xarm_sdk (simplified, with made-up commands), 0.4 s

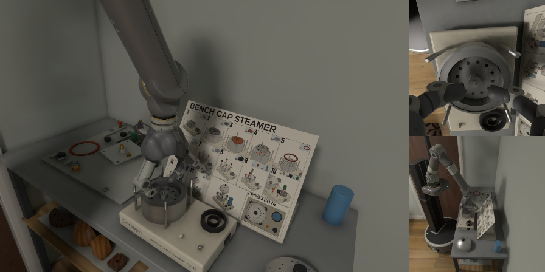R 500 -31 922, 0 0 -100, 95 30 0, 30, tips 0 -28 158, 30 124 158, 0 26 160, -30 122 160. Base. Camera 282 -511 1342, 51 73 -45, 84 -54 7
arm.set_servo_cartesian([500.4, -31.2, 921.5, -180.0, 0.0, 107.6])
arm.set_gripper_position(169)
arm.move_thumb(0.0, -27.9, 157.8)
arm.move_index(30.3, 124.1, 157.5)
arm.move_middle(0.0, 25.7, 159.6)
arm.move_ring(-30.3, 121.5, 159.9)
base.move(0.0, 0.0, 0.0)

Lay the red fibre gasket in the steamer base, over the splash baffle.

arm.set_servo_cartesian([500.1, -31.5, 934.8, -179.9, -0.1, 107.6])
arm.set_gripper_position(170)
arm.move_thumb(0.0, -27.8, 157.2)
arm.move_index(30.3, 124.8, 156.7)
arm.move_middle(0.0, 26.1, 159.4)
arm.move_ring(-30.3, 125.6, 155.8)
base.move(0.1, 0.0, 0.0)
